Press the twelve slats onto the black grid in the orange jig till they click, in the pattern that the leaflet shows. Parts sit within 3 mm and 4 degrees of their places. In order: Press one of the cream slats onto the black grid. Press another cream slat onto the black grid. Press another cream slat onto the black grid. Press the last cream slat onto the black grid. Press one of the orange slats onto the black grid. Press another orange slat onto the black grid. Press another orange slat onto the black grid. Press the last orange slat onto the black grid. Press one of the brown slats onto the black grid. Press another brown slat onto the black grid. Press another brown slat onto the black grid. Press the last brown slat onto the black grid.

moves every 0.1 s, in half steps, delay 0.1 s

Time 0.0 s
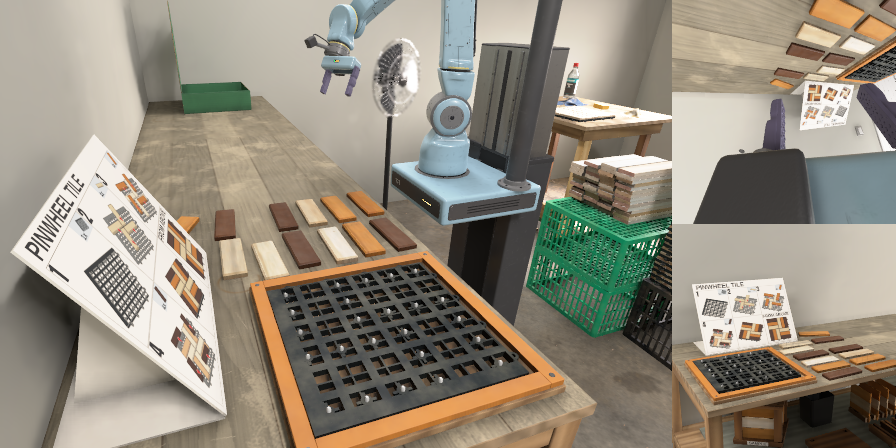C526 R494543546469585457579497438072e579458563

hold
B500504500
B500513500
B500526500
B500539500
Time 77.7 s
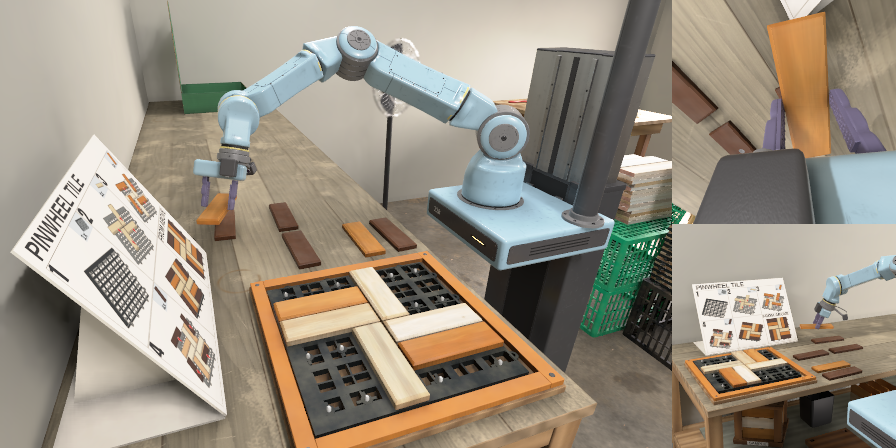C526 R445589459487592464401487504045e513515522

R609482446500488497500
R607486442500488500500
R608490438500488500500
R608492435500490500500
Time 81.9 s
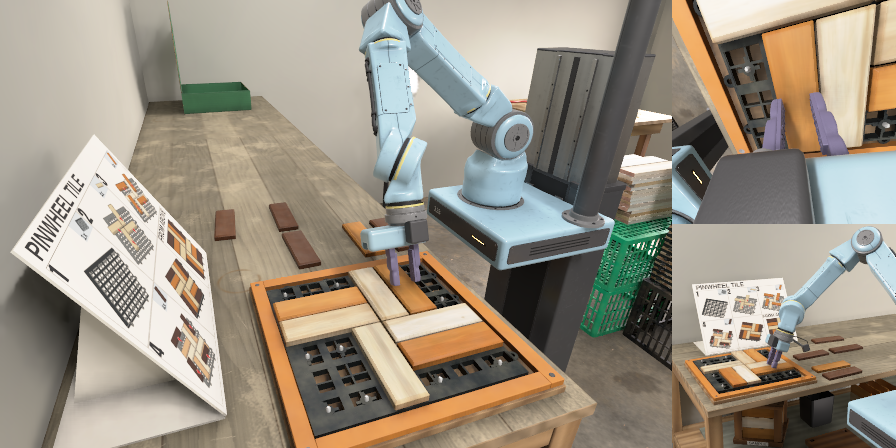C526 R532598399511593466405499468026e528497478

R500518500
R500520500
hold
hold
R500496500
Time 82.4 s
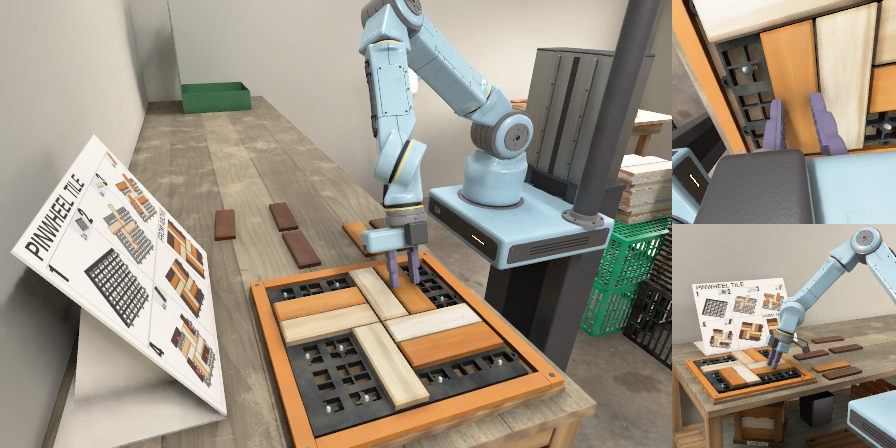C526 R531598399510593465405498468026e528497477

R499472504
R497446518
R493436537500500500530
R486448567
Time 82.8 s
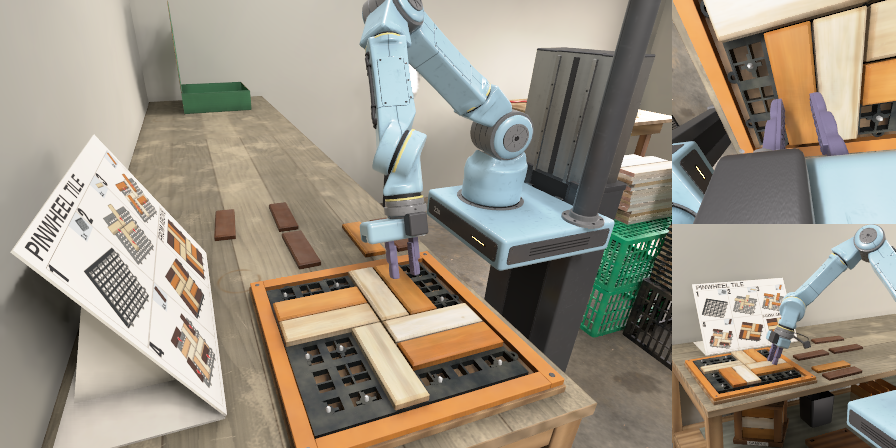C526 R531592401511593466405499468026e530494481

R482462596
R480478612
R478492613
R477506612e505494598
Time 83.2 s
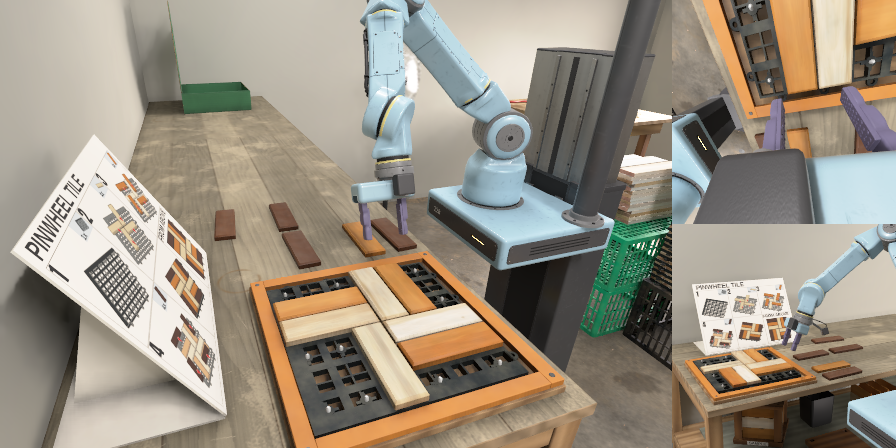C526 R528584420510593466405499469056e533487500

R477514615503500500500e506502596
R478524611e505508588
R480532605e505512581
R482540591e500516564
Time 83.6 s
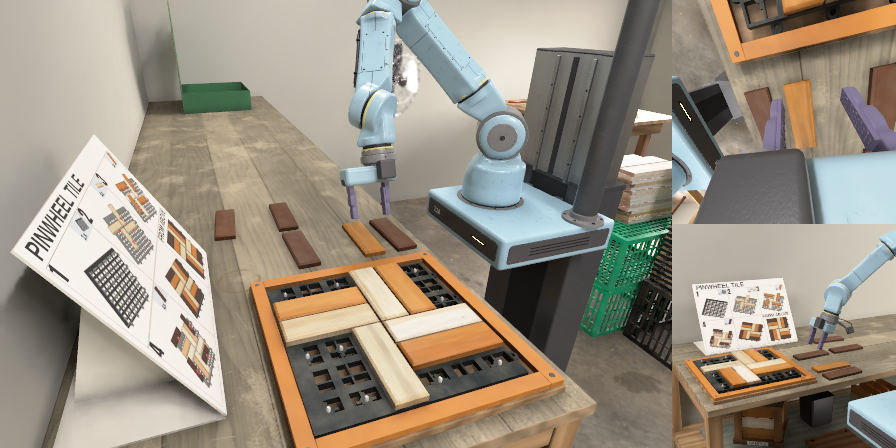C526 R524586444511594467405500469056e534486521

R487546572e494518545
R491544546e488518523
R496540529502502501500e485516507
R499532512e486512495
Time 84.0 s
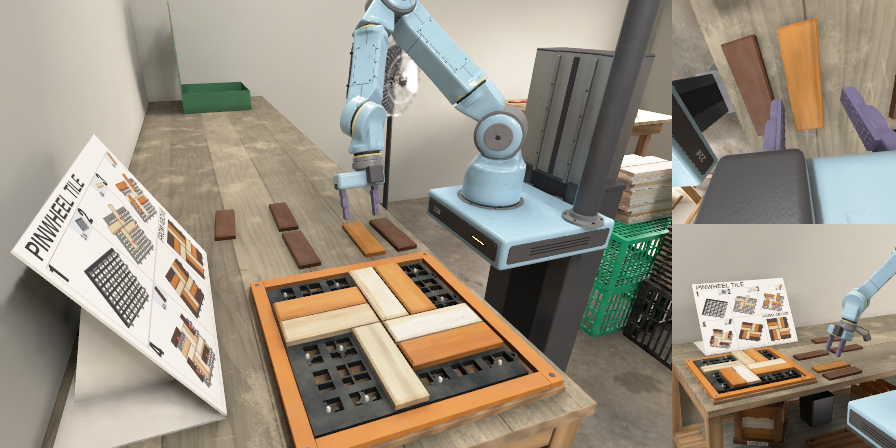C526 R521595460511594467405500468056e533490531

R500522503e490508490
R500510500e495504494
R500502500e500500497
Re501500498
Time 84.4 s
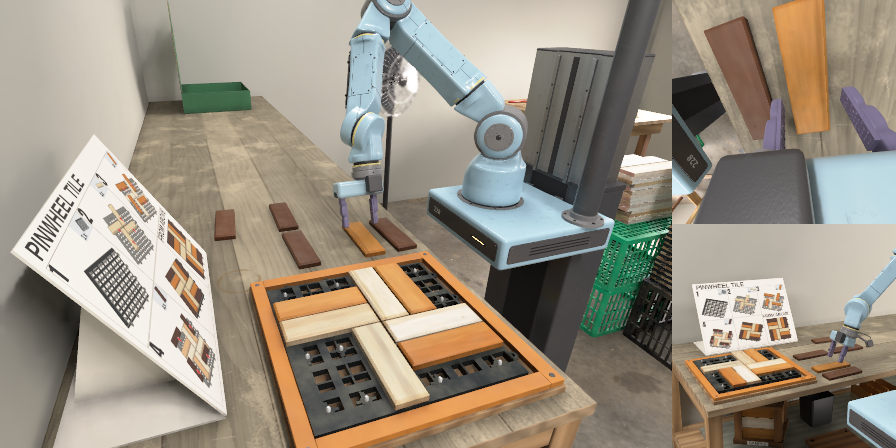C526 R521600461511594468405500469056e531492530

hold
R500502497
R503514485502500501500
R507526473503498502500
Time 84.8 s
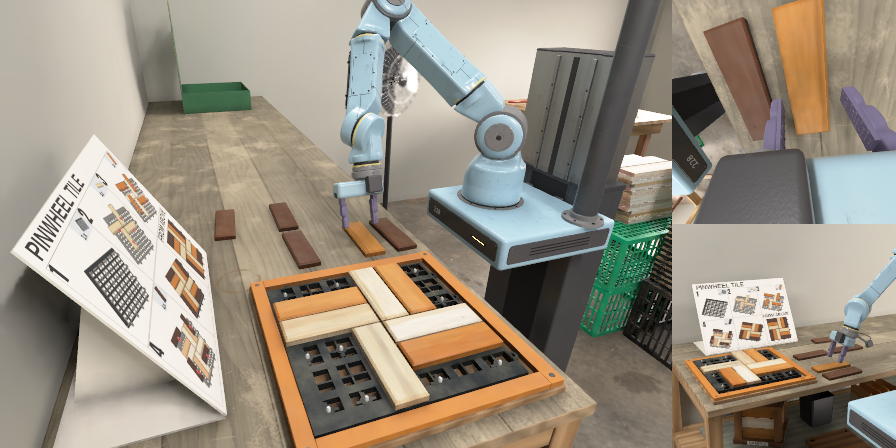C526 R521601461510594468405500469056e531492530

R505526476
R501520488
R498512496
R498506499500502500460
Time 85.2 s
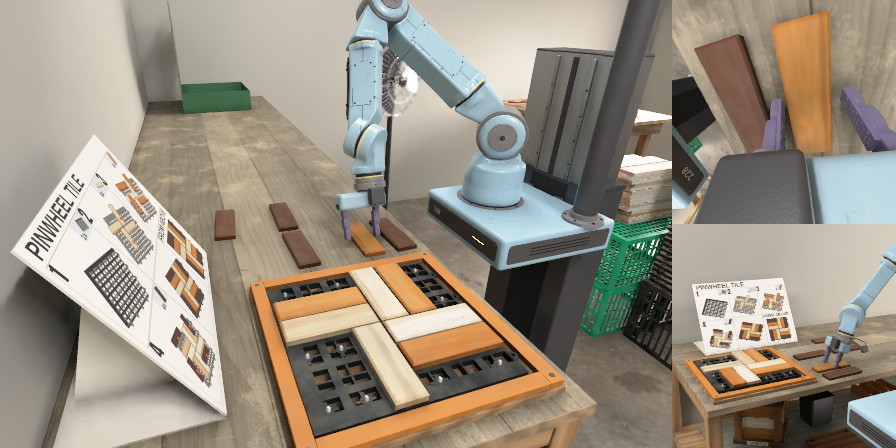C526 R522606457510595469405499468056e528493522

R500502500500502500460
R500500500500500500460
hold
hold
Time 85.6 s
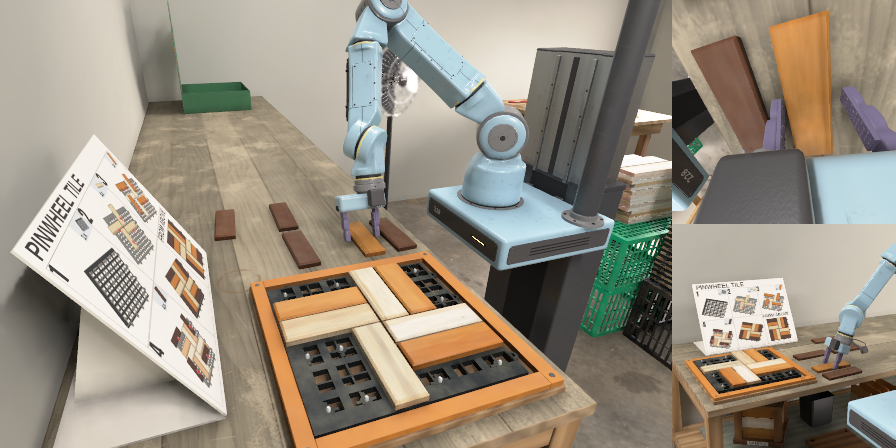C526 R521606457510595469405499469056e527493521

R500500500500500500460
R500500500500500500490
R500500500500500500490
R500496500500500500490
